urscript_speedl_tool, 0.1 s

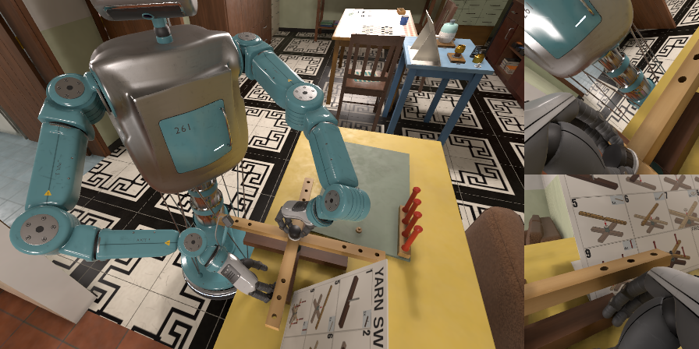R -10 648 290, 62 72 30, 45 -1 -89, 39, tips 15 20 124, 21 74 126, 4 74 125. L 66 573 383, 0 100 0, 82 1 -57, 22, tips 16 -28 124, 22 -64 125, 4 -66 125. Base. Camera 678, -3 69 72, 100 4 0

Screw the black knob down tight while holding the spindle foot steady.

speedl(in_tool([0.000, 0.000, 0.000, 0.00, 0.00, 0.00]), a=5) # right
rq_move(152) # right
set_thumb([0.000, 0.000, 0.000]) # right
set_index([0.000, 0.000, 0.000]) # right
set_middle([0.000, 0.000, 0.000]) # right
speedl(in_tool([0.000, 0.000, 0.000, 0.01, -0.02, -0.06]), a=5) # left
rq_move(200) # left
set_thumb([0.005, 0.048, 0.011]) # left
set_index([-0.002, -0.035, 0.010]) # left
set_middle([-0.001, -0.020, 0.005]) # left
set_base([0.000, 0.000, 0.00])
